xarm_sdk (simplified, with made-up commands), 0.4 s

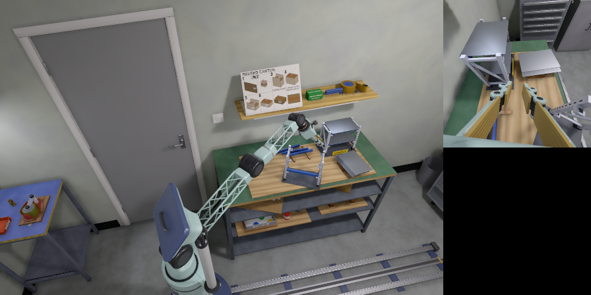R -1250 83 233, -55 32 -77, 64 75 -14, 31. Base. Camera 279 771 1678, -47 -56 -68, -72 69 -8
arm.set_servo_cartesian([-1250.3, 82.7, 232.9, -169.7, -38.0, 133.2])
arm.set_gripper_position(151)
base.move(0.0, 0.0, 0.0)

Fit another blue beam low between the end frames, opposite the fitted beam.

arm.set_servo_cartesian([-1250.5, 82.7, 186.9, -169.5, -38.2, 133.1])
base.move(0.1, -0.1, 0.0)
